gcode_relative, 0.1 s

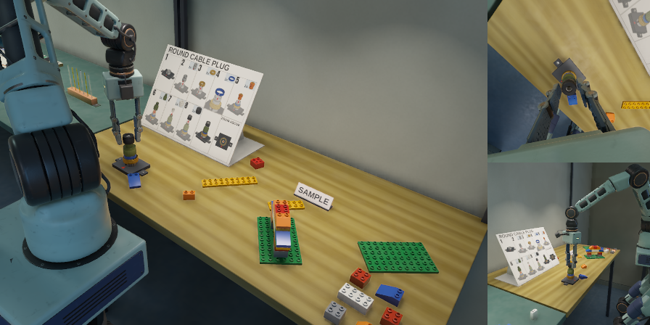R 437 318 109, -1 0 -100, 86 -50 -1, 40. Base. Camera -255 -509 661, 73 45 -52, 56 -83 6

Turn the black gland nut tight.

G91 G1 X0.4 Y-0.5 Z0.9 A0.4 B-0.4 C11.9 S39.8
